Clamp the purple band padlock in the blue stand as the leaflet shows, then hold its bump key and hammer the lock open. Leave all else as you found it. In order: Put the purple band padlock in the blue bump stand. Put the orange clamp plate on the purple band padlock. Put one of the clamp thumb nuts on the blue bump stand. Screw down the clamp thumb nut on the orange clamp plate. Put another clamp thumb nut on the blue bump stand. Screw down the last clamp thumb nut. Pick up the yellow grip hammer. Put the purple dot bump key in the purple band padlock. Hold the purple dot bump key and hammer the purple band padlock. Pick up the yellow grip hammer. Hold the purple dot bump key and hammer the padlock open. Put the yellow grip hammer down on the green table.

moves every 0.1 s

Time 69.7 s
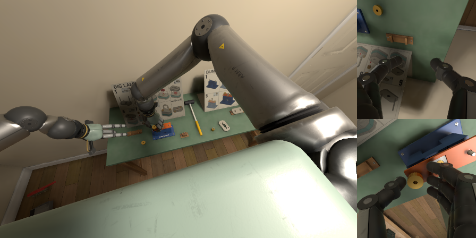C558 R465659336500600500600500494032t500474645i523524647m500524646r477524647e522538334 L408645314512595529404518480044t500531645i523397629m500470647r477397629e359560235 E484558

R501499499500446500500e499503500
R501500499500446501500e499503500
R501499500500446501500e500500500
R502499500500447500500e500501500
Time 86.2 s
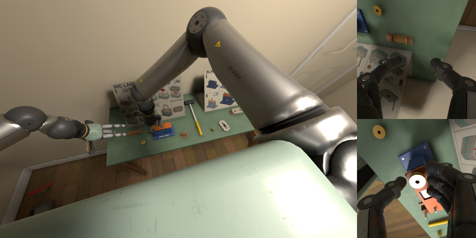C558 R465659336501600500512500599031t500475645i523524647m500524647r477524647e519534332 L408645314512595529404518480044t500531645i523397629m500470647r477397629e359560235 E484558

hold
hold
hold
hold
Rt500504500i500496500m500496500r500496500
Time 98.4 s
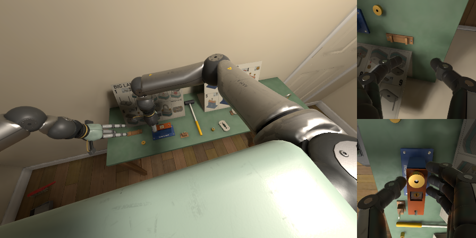C558 R465660336500600500467500594035t500474645i523524647m500527647r477524647e533563337 L408645314512595529404518480044t500531645i523397629m500470647r477397629e359560235 E484558

hold
hold
R501498499
R501488499
R500477498501497500500e496480502
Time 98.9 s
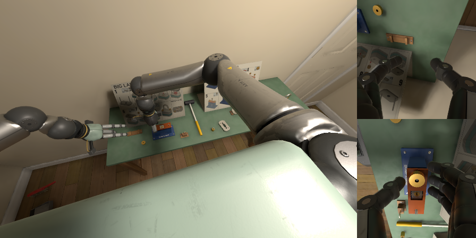C558 R465658336500600500467500594035t500473645i523526647m500526647r477525647e534562338 L408645314512595529404518480044t500531645i523397629m500470647r477397629e359560235 E484558

R496477495501485501500e491472502
R491482491500471501500e489476499
R488490489500462501500e486486497
R486496489500457502500e486489496 Le501498503
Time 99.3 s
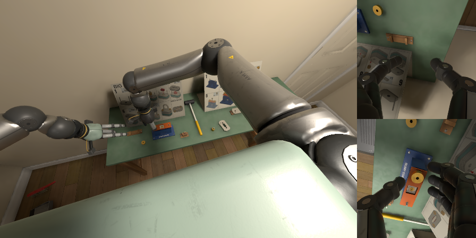C558 R461650333499600501435499576035t500473645i523526647m500526647r477526647e530551338 L408644315511595529404518480044t500531645i523397629m500470647r477397629e359560235 E484558

R486504489500455502500e485493494
R486508491501455502500e483495493
R487513490501454502500e483498492
R487513491500454502500
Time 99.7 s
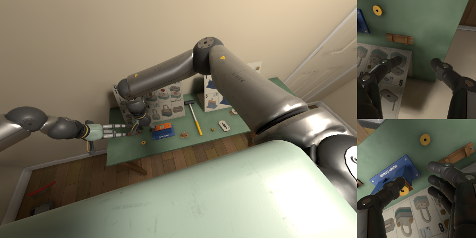C558 R454654329497600500401497516035t500473645i523526647m500526647r477526647e523550335 L409645314512595529404518480044t500531645i523397629m500470647r477397629e359560235 E484558

R488514493501454502500
R490514494501455503500
R492515495501454503500
R494515495501454502500
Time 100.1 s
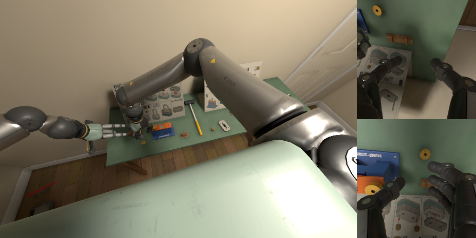C558 R449661326495600497413495450035t500473645i523526647m500526647r477526647e517550332 L409645314512595529404518480044t500531645i523397629m500470647r477397629e359560235 E484558

R496516495502454502500
R497516494502456501500e487508492
R498516494502460500500e490513492
R499515494502465499500e491519493
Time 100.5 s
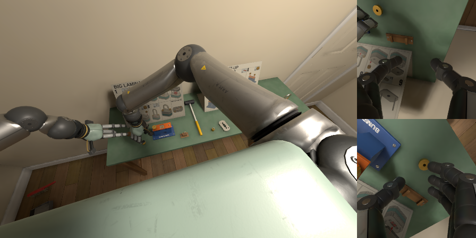C558 R447668324497600497462496408035t500473645i523526647m500526647r477526647e511553329 L409645315512595529404518480044t500531645i523397629m500470647r477397629e359560235 E484558

R499514495503471499500e492519493
R498512496503475499500e493519493
R498508497502481499500e492514493
R500506496501487498500e493510493
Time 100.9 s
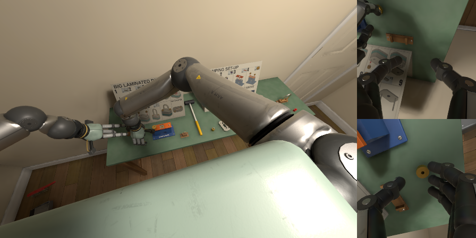C558 R446673323500600499499499400035t500473645i523526647m500526647r477526647e508560326 L409645314512595529404518480044t500531645i523397629m500470647r477397629e359560235 E484558

R501502498501493499500
hold
hold
hold
hold
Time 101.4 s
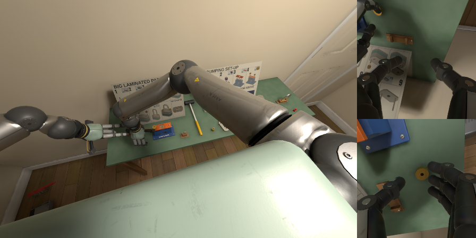C558 R446674322501600500505500400035t500473645i523526647m500526647r477526647e507561325 L409645315512595529404518480044t500531645i523397629m500470647r477397629e359560235 E484558

R499505495e497509496
R498511491e497518494
R499514492e497519494
R501514496
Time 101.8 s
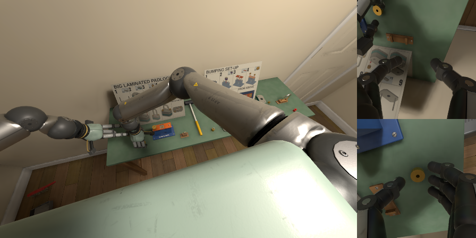C558 R445678320501600500505500400035t500473645i523526647m500526647r477526647e507566324 L409645315512595529404518480044t500531645i523397629m500470647r477397629e359560235 E484558

R501511498
R501508499
R502504499e499508497
hold
